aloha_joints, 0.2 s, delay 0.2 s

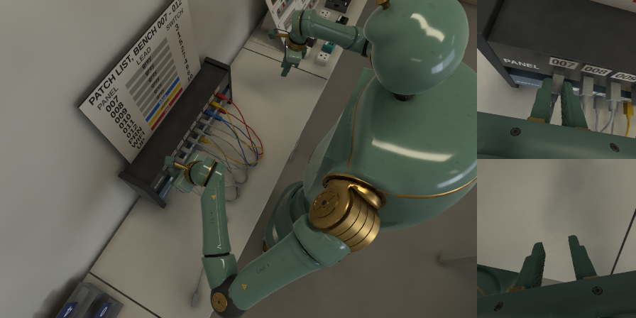R joints 17 46 -12 129 105 -137 66, 375 -298 156, 16 8 -98, 42 -91 0, 33. L joints 37 51 -47 124 48 -91 84, 506 247 175, 70 1 -71, 0 -100 -1, 14. Torso joints 374. Base. Camera 165 437 998, 21 -35 -91, -88 -47 -2
[0.645, 0.887, -0.822, 2.167, 0.842, -1.595, 1.467, 0.13, 0.289, 0.808, -0.209, 2.250, 1.838, -2.399, 1.150, 0.30, 0.374, 0.000, 0.000, 0.000]

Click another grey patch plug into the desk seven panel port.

[0.663, 0.867, -0.823, 2.120, 0.836, -1.571, 1.437, 0.00, 0.294, 0.806, -0.213, 2.244, 1.838, -2.400, 1.150, 0.30, 0.374, 0.000, 0.000, 0.000]
